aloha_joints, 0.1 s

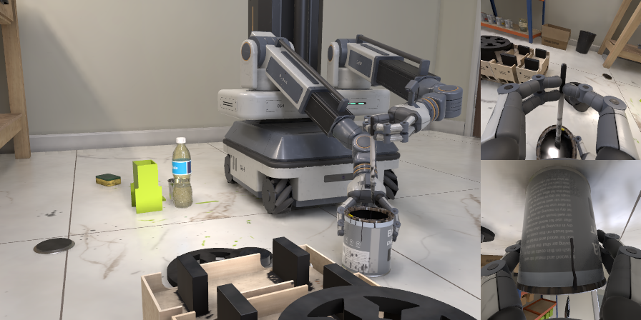R joints -12 59 105 -60 -35 -5, 648 -161 87, 65 -36 -67, 49 87 0, 101, tips 0 -61 146, 12 57 147, -12 56 147. L joints -12 77 205 81 -66 0, 687 -194 328, 16 -96 -23, -97 -20 14, 1, tips 0 11 130, 12 -7 131, -12 -8 131. Torso joints 12. Camera 1467 -764 454, -93 32 -20, 33 94 0
[-0.214, 1.352, 0.205, 1.410, -1.154, 0.005, 0.01, 0.000, 0.011, 0.130, 0.012, -0.007, 0.131, -0.012, -0.008, 0.131, -0.218, 1.031, 0.105, -1.040, -0.610, -0.085, 0.80, 0.000, -0.061, 0.146, 0.012, 0.057, 0.147, -0.012, 0.056, 0.147, 0.012]

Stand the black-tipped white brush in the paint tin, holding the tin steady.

[-0.216, 1.298, 0.216, 1.430, -1.146, -0.042, 0.00, 0.000, 0.005, 0.126, 0.012, -0.002, 0.128, -0.012, -0.002, 0.128, -0.219, 1.032, 0.104, -1.041, -0.611, -0.084, 0.68, 0.000, -0.028, 0.146, 0.012, 0.034, 0.147, -0.012, 0.034, 0.147, 0.012]
